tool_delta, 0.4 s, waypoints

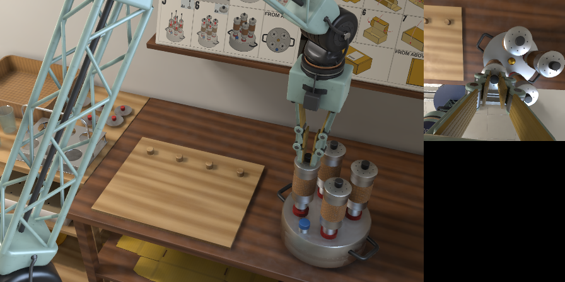R 227 849 960, 0 100 0, 91 0 -42, 18. Camera 1145, 0 64 76, 100 0 0

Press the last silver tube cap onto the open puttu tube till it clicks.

R500500511500500500490
